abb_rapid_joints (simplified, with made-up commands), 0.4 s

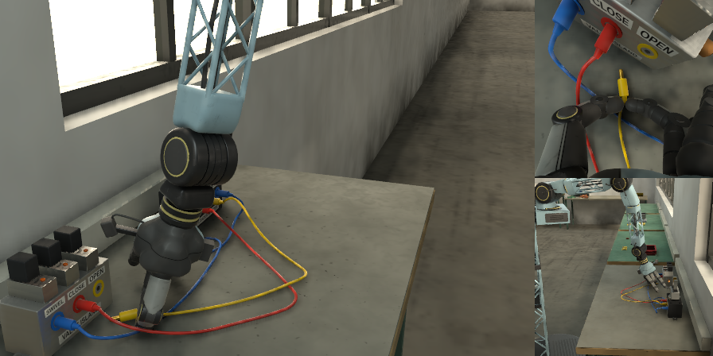R joints 35 76 13 99 12 -13 36, 698 -241 9, 35 -3 -94, 13 -99 8, 2, tips 0 -13 159, 30 125 156, 0 13 160, -30 124 157. Torso joints 852. Camera 499 535 514, 1 -94 -34, -100 -1 0
MoveAbsJ [34.6,76.0,13.1,98.7,12.4,-12.9,35.9], v10, fine, tool0;
g_MoveTo 1.9;
Set_thumb [0.0,-12.6,158.9];
Set_index [30.3,125.1,156.5];
Set_middle [0.0,12.6,160.4];
Set_ring [-30.3,124.4,157.1];
Set_torso [851.7];

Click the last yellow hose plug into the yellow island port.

MoveAbsJ [34.6,75.1,13.0,99.4,12.5,-12.7,35.9], v20, fine, tool0;
g_MoveTo 0.3;
Set_thumb [0.0,-7.9,156.4];
Set_index [30.3,122.1,159.5];
Set_middle [0.0,7.7,157.7];
Set_ring [-30.3,122.3,159.1];
